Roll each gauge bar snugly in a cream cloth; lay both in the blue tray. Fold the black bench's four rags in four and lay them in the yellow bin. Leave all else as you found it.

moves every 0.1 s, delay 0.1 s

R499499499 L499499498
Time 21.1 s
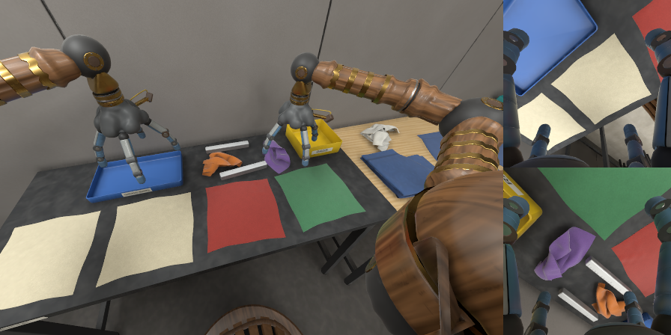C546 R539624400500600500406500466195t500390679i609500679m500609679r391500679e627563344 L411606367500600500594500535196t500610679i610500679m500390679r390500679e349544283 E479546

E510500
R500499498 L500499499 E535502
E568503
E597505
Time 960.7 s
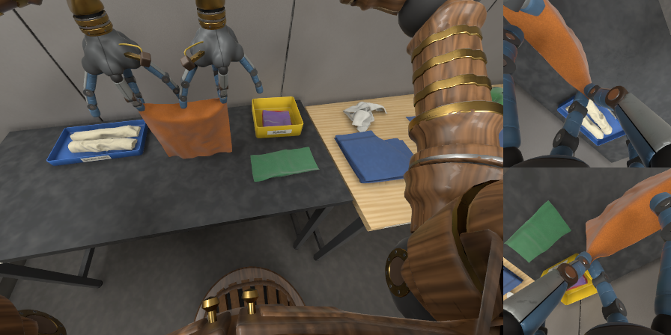C554 R479587378500600501469499595000t500495681i615500677m500513683r385500677e580526356 L420587370500600500532500405000t500507680i616500677m501493683r385500677e349535295 E490554

R501510503 L500510503
R502510502 L500511502
R502511500 L501512500
R502513499 L501512498
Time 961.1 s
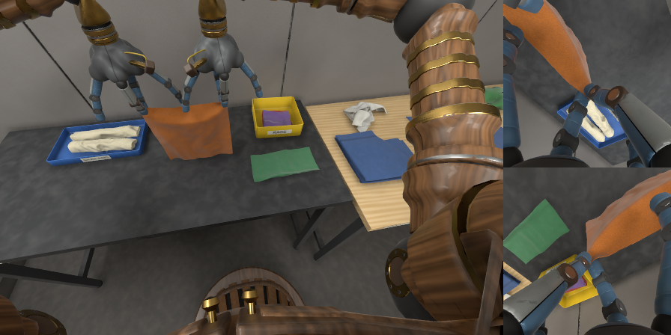C554 R479592380500600500469500595000t500495681i615500677m500513683r385500677e581529356 L419592371500600500532500405000t500507680i616500677m501493683r385500677e349538296 E490554

R502513496 L501513496
R503513491500500500500 L502513491
R503513486e503506501 L503513486
R504514482e504504500 L504514482
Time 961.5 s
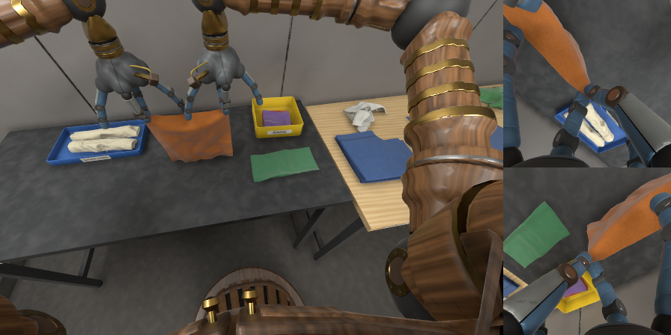C554 R479599376500600500469500595000t500495681i615500677m500513683r385500677e582533357 L420599368500600500532500405000t500507680i616500677m501493683r385500677e347542294 E490554

R505514479 L505514479
R505515479 L505514479
R504516480 L504515480499500500500
R504516481 L504516481
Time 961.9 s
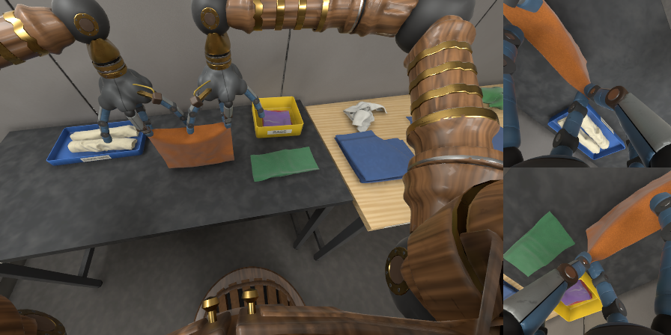C554 R481605369500600501469499595000t500495681i615500677m500513683r385500677e584534357 L421605360500600501532501405000t500507680i616500677m501493683r385500677e344544291 E490554

R504516481 L505516480
R505516480e502506501 L504515479
R505516479e502503500 L504515479
R505515479e502506501 L505516479
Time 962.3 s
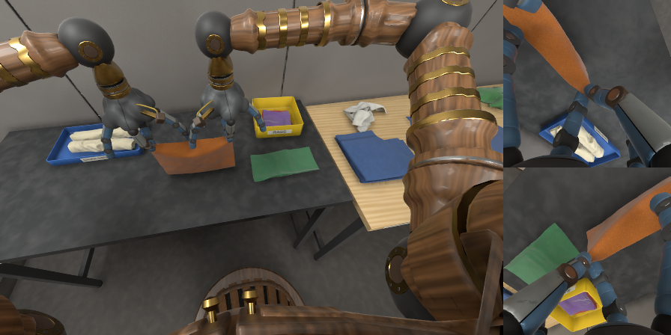C554 R482613361500600501469499595000t500495681i615500677m500513683r385500677e586537357 L422613352500600500532500405000t500507680i616500677m501493683r385500677e341548287 E490554

R505515479e502510502 L505516479
R504516479e501509502 L504515480
R504516480e500508502 L504515480
R504515480e500508502 L505515480
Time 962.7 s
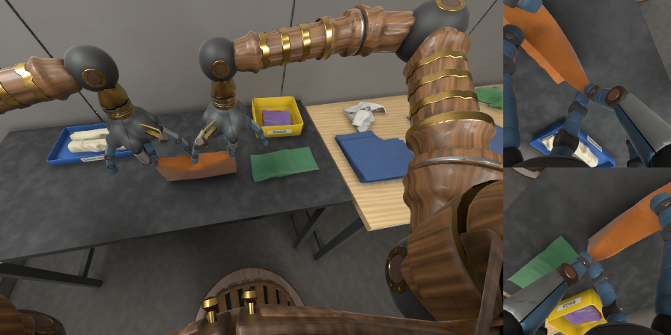C554 R483620352500600501469499595000t500495681i615500677m500513683r385500677e587539358 L424620343500600500532500405000t500507680i616500677m501493683r385500677e339552284 E490554

R504515480e500508502 L505515480
R505515481 L504514481
R505514482 L504513482
R504513482 L504513482
